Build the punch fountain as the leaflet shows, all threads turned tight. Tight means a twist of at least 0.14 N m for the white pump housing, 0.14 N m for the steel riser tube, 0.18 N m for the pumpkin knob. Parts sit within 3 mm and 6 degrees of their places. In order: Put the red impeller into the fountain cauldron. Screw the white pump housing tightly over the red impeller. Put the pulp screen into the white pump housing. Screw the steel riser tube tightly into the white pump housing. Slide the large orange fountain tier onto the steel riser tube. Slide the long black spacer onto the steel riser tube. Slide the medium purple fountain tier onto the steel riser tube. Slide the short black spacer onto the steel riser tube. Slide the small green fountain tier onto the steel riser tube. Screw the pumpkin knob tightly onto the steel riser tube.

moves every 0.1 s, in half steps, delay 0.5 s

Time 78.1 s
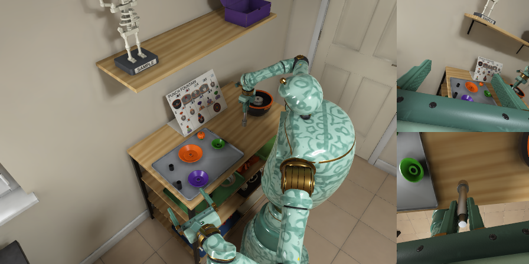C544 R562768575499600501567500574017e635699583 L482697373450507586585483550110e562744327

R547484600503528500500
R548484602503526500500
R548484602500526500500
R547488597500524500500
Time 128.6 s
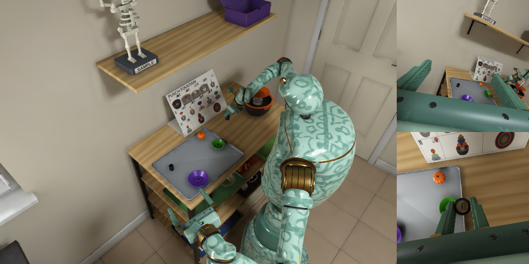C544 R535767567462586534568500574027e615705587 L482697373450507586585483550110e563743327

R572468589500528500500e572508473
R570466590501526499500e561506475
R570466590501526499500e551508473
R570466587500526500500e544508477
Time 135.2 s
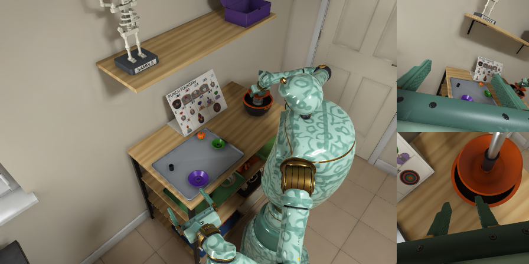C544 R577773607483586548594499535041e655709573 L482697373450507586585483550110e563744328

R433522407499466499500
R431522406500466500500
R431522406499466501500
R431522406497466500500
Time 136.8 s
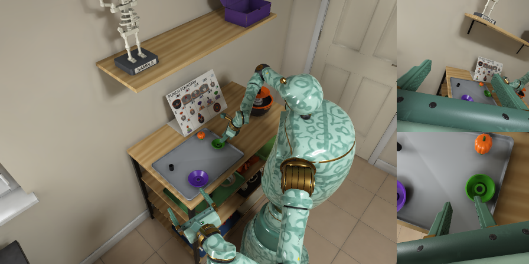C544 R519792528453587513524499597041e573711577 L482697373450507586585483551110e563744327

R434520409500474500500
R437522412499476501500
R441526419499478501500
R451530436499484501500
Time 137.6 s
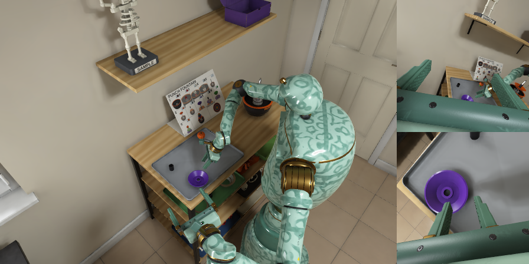C544 R492802489452587492483500599041e545718548 L482698373450507586585483550110e562744327

hold
hold
hold
hold
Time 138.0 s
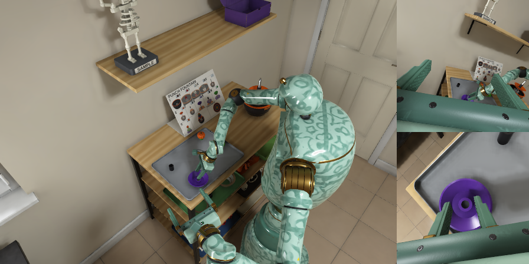C544 R486808481452587489478500598041e543722541 L482698373450507586585483550110e562744327

R500500503
hold
R501500501
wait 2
R497512500
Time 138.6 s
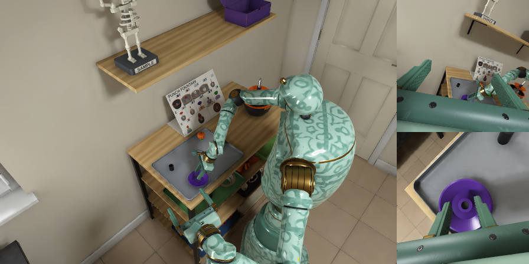C544 R486808481452587489478500598041e543722541 L482698373450507586585483550110e562744327

R496526498
R496538498
R496542498
R497536500
R500526500
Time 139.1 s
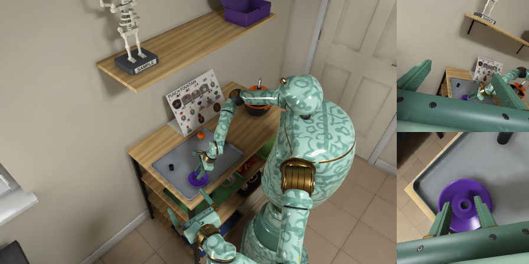C544 R486809481452587489478500598041e543723541 L482697373450507586585483550110e562744327

R503514500
hold
hold
R500500500500500500492
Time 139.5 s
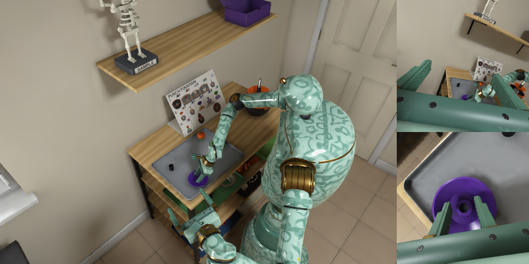C544 R485817481452587489478500598041e543728538 L482698373450507586585483550110e562744327

hold
R500500500500500500492
hold
hold
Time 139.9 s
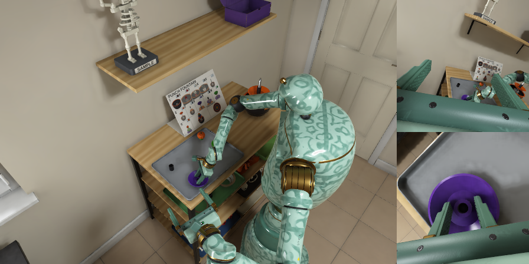C544 R485819481452587489478500598041e544730537 L482698373450507586585483550110e562744327

hold
R500482500500500500492
R500462500
R500432500500504500500
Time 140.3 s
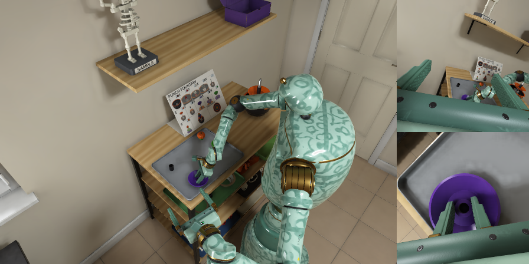C544 R485819481452587489478500598030e544730537 L482698373450507586585483550110e562744327

R504412504500508500500
R516406524501514499500
R531416547500518497500
R546434572500522500500
R556454587500524500500
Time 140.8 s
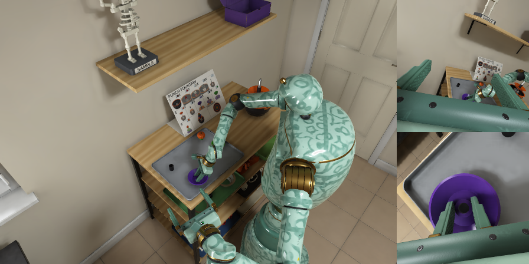C544 R485811481452587490479500598030e543725540 L482698373450507586585483550110e562744327

R561466595501526499500
R563470597501526499500
R563472597501528499500
R564472598500530500500
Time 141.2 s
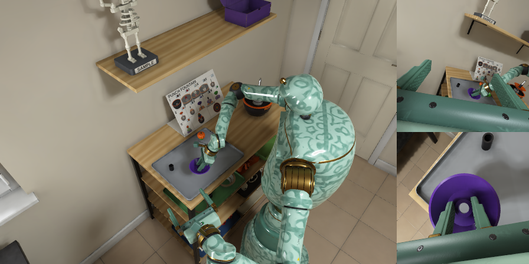C544 R490794490451587496491500600030e546713550 L482698373450507586585483550110e562744327

R563472597500530500500
R563470597501530499500e580472557
R566472597500530497500
R564472596501530499500
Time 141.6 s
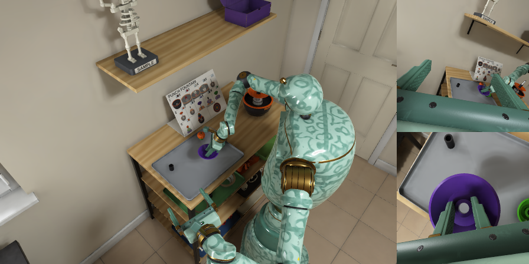C544 R503787509451587505510500600030e558708566 L482698373450507586585483550110e562744327

R566472597501532499500
R566470597501532499500
R566470597500532500500
R566472597500532500500
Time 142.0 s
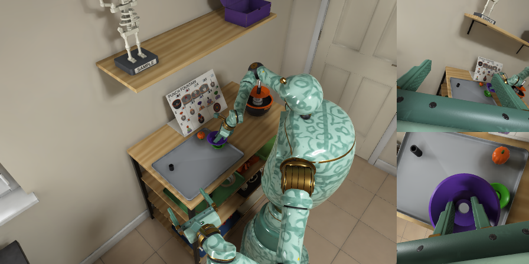C544 R516781529453587515531501595030e576703578 L482697373450507586585483550110e562744327

R566472597501534499500
R564470598501534499500
R564470596500532500500
R566472597500532500500
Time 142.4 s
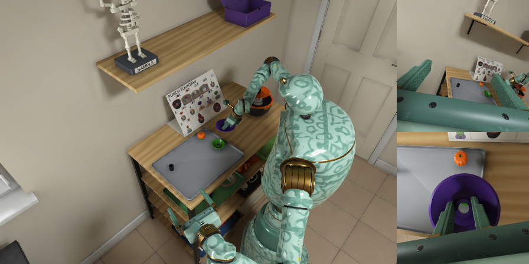C544 R530775549458587525551500586030e599702586 L482698373450507586585483550110e563744328

R566470597501532499500e598524474
R566470597501530499500e585530469
R564472596501530499500
R566472594501530499500
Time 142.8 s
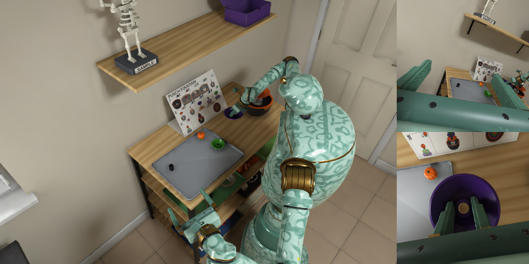C544 R543769569464587533569501572030e624705586 L482698373450507586585483550110e563744328

R567470596501530499500
R566470597500528500500e544516474
R566470597501526501500e535514476
R566470594503526500500e526512482
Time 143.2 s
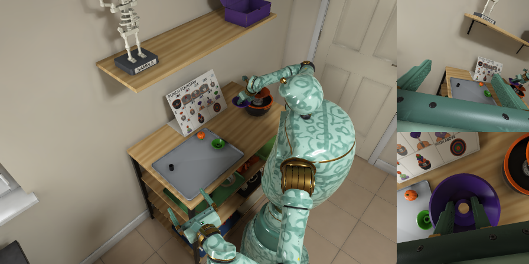C544 R557763589473587540583500555030e643710580 L482697373450507586585483550110e563744327

R566470594501526499500e516508488
R564470593501524499500e506504495
R562472593501522499500e503504497
R558480585501520499500
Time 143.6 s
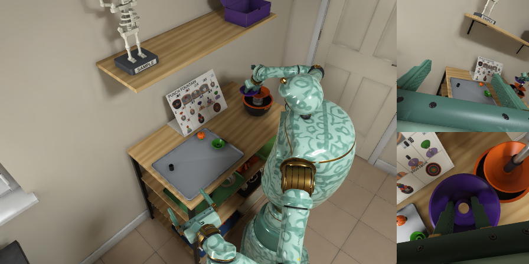C544 R570757609481587545593501537030e653713574 L482698373450507586585483550110e563744328

R545494565503512500500
R529508541
R513508521
hold
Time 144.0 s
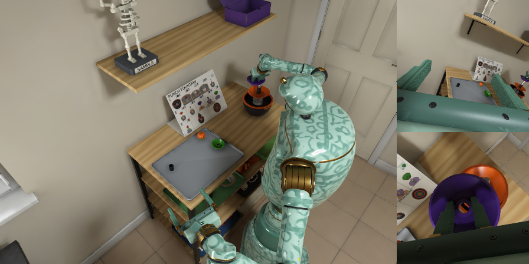C544 R584751628490588547598500521030e655714572 L482698373450507586585483550110e563744328

hold
hold
hold
hold
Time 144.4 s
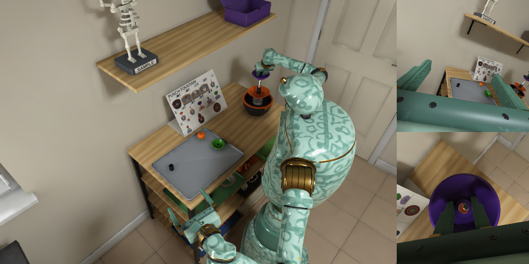C544 R591751638492587548599500516030e655714572 L482697373450507586585483550110e563743328

R500500497
hold
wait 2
R500500500
R500504500503500503500
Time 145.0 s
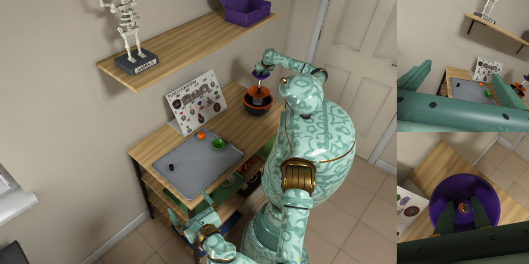C544 R591751638492587549599500516030e655714572 L482697373450507586585483550110e563743328

R501508499504500504500
R501510499
R501512499501500501500
R500512500
R500512500e499512499
R500510500e499512499
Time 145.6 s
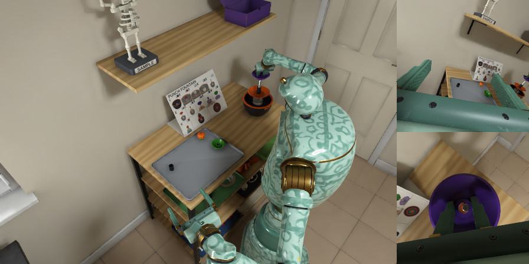C544 R591752638491586550599501516030e656715571 L482697373450507586585483550110e563743328

R501510499e501502499
R501510499e501500499
R500510500
R500510500
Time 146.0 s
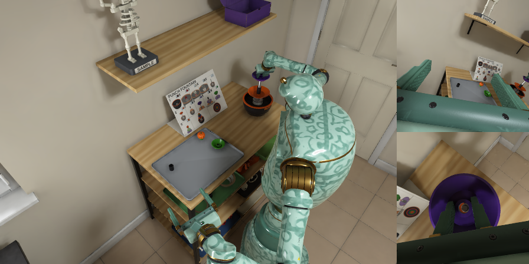C544 R591755638490586550599502516030e657716571 L482697373450507586585483550110e563744328

R500512500
R500512500
R500508500
hold
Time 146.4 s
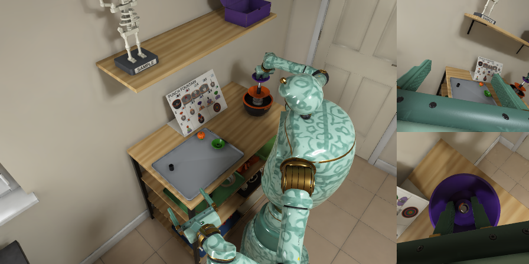C544 R591757638491586550599502516030e657717570 L482697373450507586585483550110e563743328

R500500500
hold
hold
R500510500
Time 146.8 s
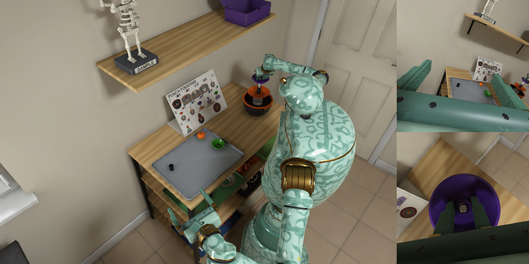C544 R591760638491586550599502516030e657717570 L482697373450507586585483550110e563744328

R500522500
R500536500
R500544500e500512497
R500540500
R500528500
R500518500
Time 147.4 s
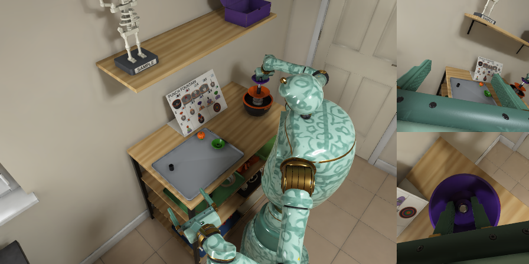C544 R591761638491586550599502516030e657717570 L482697373450507586585483550110e563744328

R500514500
hold
hold
hold
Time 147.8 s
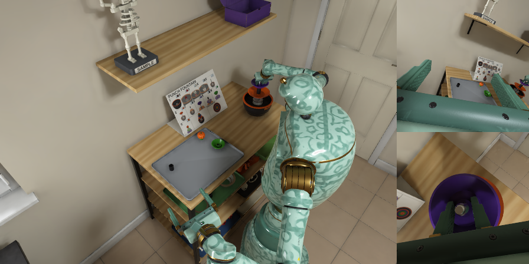C544 R591770638491586550599502516030e657719570 L482697373450507586585483550110e563744327

R500502503500500500500
hold
hold
hold
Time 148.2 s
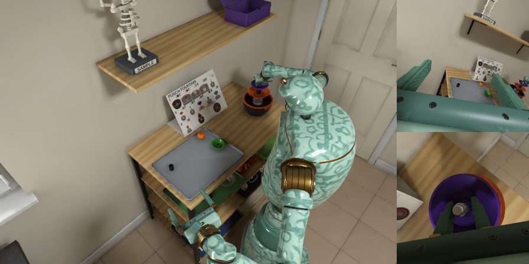C544 R591771638491585551599501516030e657719570 L482698373450507586585483550110e563744327

R500500500
hold
hold
hold
R500500500500500500512
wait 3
R501498499
R502488490499500501500
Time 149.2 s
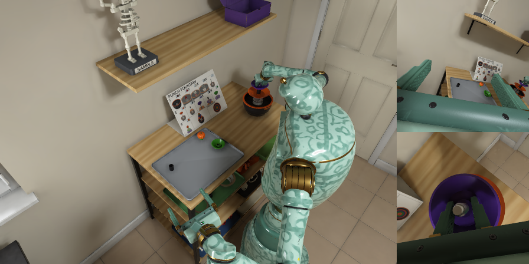C544 R591771638491585551599501516030e657719570 L482697373450507586585483550110e563744327

R503474479
R506454465
R502444455e519498485
R479458444500496500500e506500495
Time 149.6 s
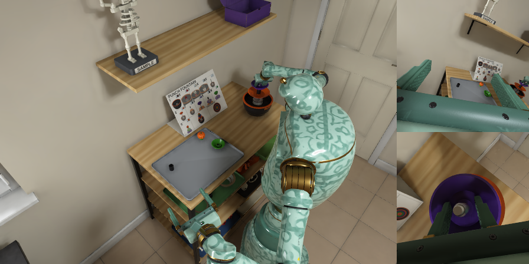C544 R591771638491585551599501516042e657719570 L482697373450507586585483550110e563744327

R451484436500490500500
R427506431500484500500
R416520427500480500503e470488527
R413526424501478501500e462492529
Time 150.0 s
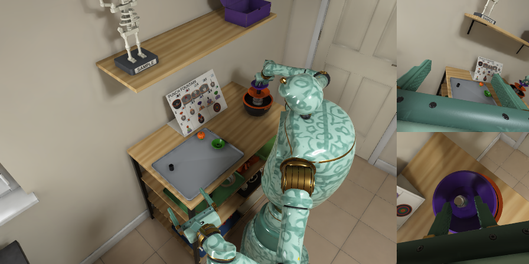C544 R592764633490586551599502516042e660718568 L482697373450507586585483550110e562744327

R412526423500476503500e456490532
R411524424500474503500e444480537
R412526426500474500500e434474540
R413526424501474501500e423468540
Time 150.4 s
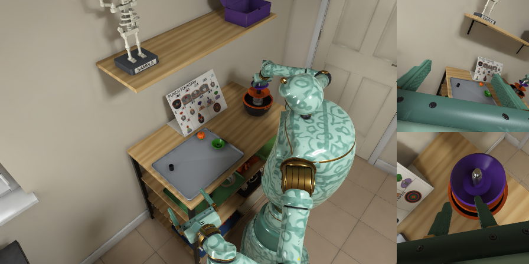C544 R581762619486585550597502524042e657716571 L482697373450507586585483550110e563744327

R415524426500474503500e414464536
R415526426500472503500
R413524424501472501500
R412526423501472501500
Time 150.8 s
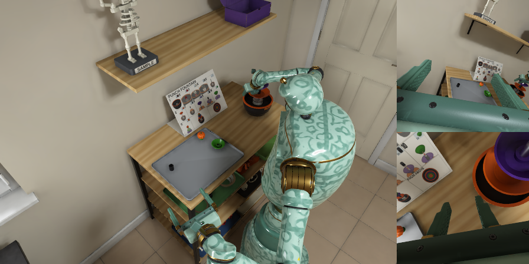C544 R562767604476585548591503541045e645712579 L482698373450507586585483550110e563744327

R412524423500470503500
R413524424500470503500
R415524426501470501500
R413524424501470501500
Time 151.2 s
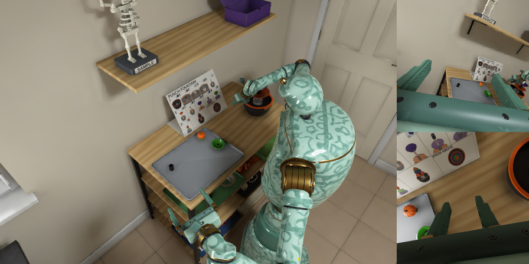C544 R543773588467584543582503557045e625705586 L482697373450507586585483550110e562744327

R412524423501470501500
R413524424501472501500
R412524426503470503500
R413522424501470504500
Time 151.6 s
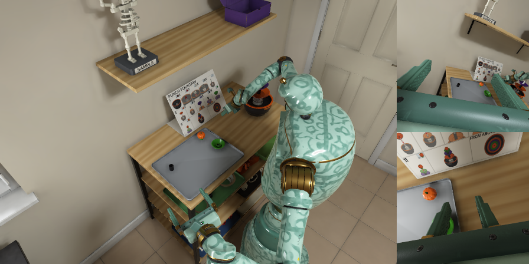C544 R525778572458583536568503573045e602703586 L482697373450507586585483550110e562744327

R413522424500472503500
R415522426501472501500e418510450
R415524426501472501500
R412522426503474503500
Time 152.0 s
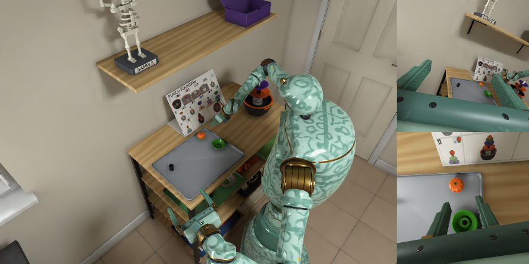C544 R506784556451582528551502586045e581705581 L482698373450507586585483551110e562744327

R413522427501474504500
R412522426500474503500
R413522427501476501500
R413522427503478503500
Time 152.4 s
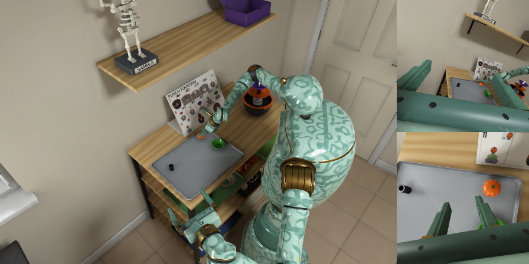C544 R488789539445582517532502595045e563708570 L482698373450507586585483551110e562744327

R415524429501478504500
R420528432500480503500
R428532441501486501500
R450532462501492501500
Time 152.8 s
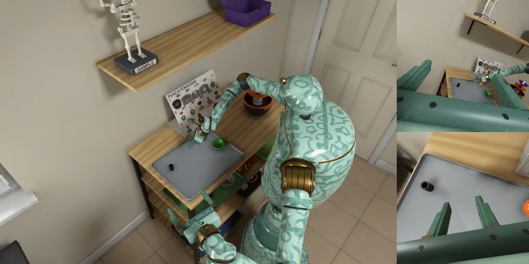C544 R470795523442581507514501599045e549713555 L482697373450507586585483551110e562744327

R470530481500498503500
R487516498
R496506504
R500498506501500501500
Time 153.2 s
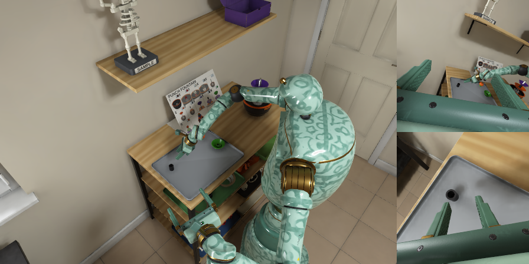C544 R453801508441581499499501600045e540721535 L482698373450507586585483551110e562744327

hold
hold
hold
hold
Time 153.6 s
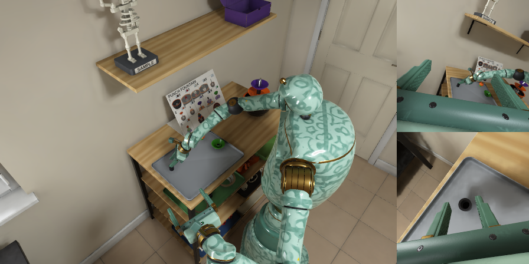C544 R448806503440580498497500600045e539726528 L482698373450507586585483550110e562744327

R500500503
hold
hold
R500500500
R499508499
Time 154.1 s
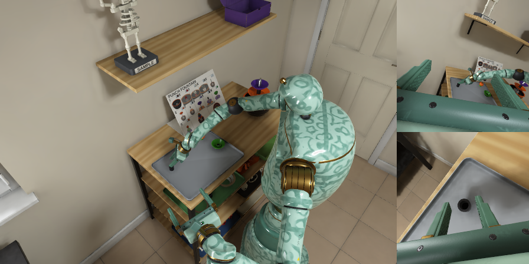C544 R448806503440580498497500600045e539726528 L482698373450507586585483550110e562744327

R496520496
R495530497501500501500
R495534497
R499532499
R500524500
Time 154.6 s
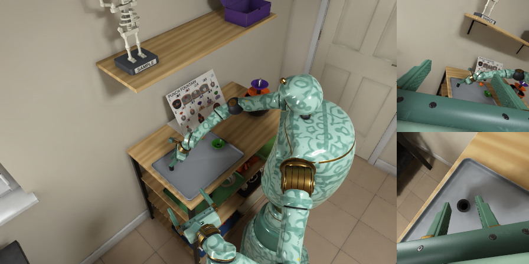C544 R447806504440580498497500600045e539727527 L482698373450507586585483550110e562744327

R500512500
hold
R500500500
R501500501500500500495
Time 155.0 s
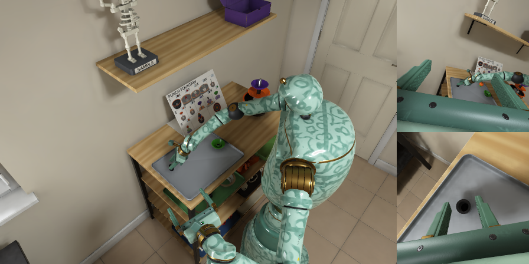C544 R447813503440580499497499600045e540733521 L482698373450507586585483550110e562744327

hold
hold
R500498500500500500495
hold
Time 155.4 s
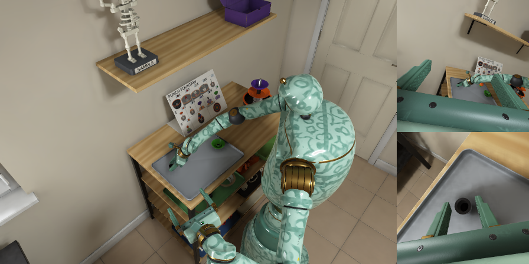C544 R446815503440580499497499600045e540735519 L482698373450507586585483550110e562744327

R500500500500500500495
hold
R501500499500500500495
R501498499
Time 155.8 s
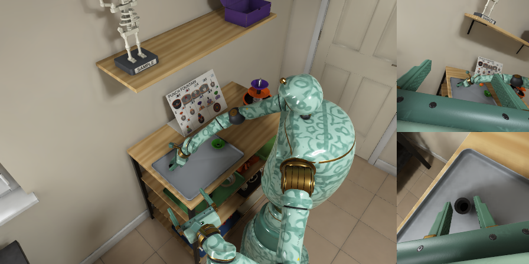C544 R447815503440580499497499600035e540735519 L482698373450507586585483550110e562744327

R500498500500500500495
hold
hold
hold
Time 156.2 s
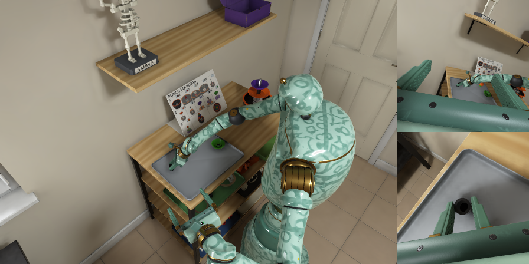C544 R446816503440580499497499600027e540735518 L482698373450507586585483550110e562744327

hold
hold
hold
R501498499
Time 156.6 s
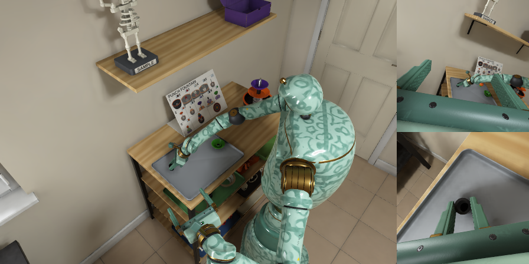C544 R446815503440580499497499600027e540735518 L482698373450507586585483550110e562744327

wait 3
R503484500
R504464502
R519444518500502500500e491434570
R536434535499506499500
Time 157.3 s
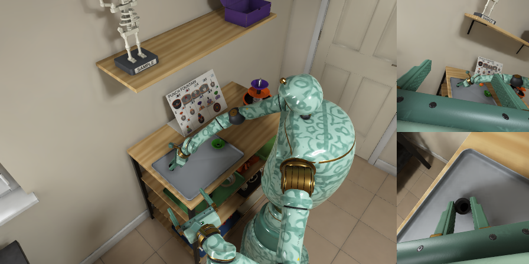C544 R446815503440580499497499600027e540735519 L482698373450507586585483550110e562744327

R562442557499512499500
R576456569499518499500
R581464575500520500500
R582464577501522499500
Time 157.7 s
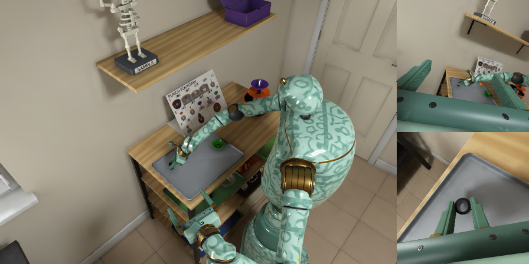C544 R448809504439579499498499600027e539728526 L482698373450507586585483550110e562744327

R582464577500522497500
R581464578500524497500
R581466578500524500500
R582466580500524500500
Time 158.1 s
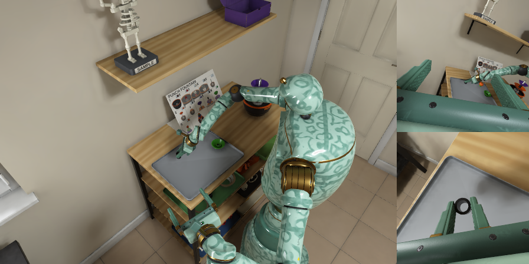C544 R462799517439579506509500600027e545715549 L482698373450507586585483550110e563744328

R582466580500526497500
R582466580500528497500
R584466578501528499500
R583466581501528499500e580478544
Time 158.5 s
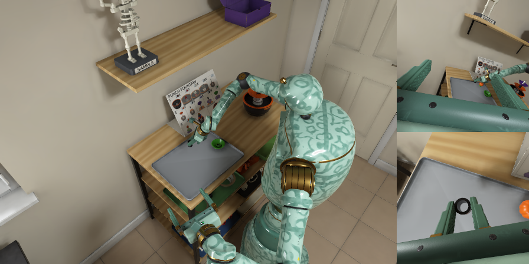C544 R478791533441579515525500597027e557709565 L482698373450507586585483550110e563744327

R583466581501528499500e583478538
R584466578501528499500
R584466578500528500500
R584466578499528499500e604510523
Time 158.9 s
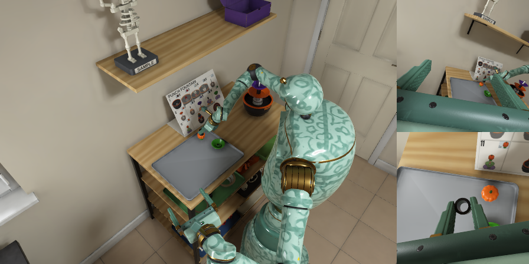C544 R496784549445579526543500590027e573704577 L482698373450507586585483550110e563744328

R585464580500530497500
R585466580501528499500
R583466581501528499500
R585466580501528499500
